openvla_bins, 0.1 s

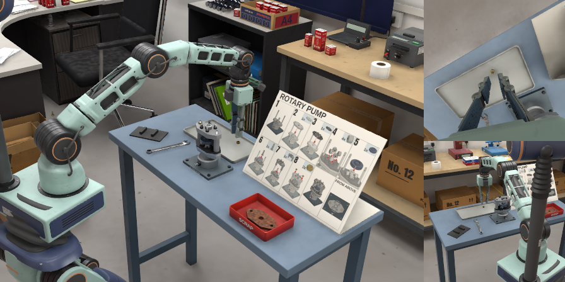R 91 -40 1947, -3 87 49, 43 45 -78, 23. Base. Camera 981, 2 -87 -49

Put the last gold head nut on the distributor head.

130 130 131 129 124 126 43 128 128 128
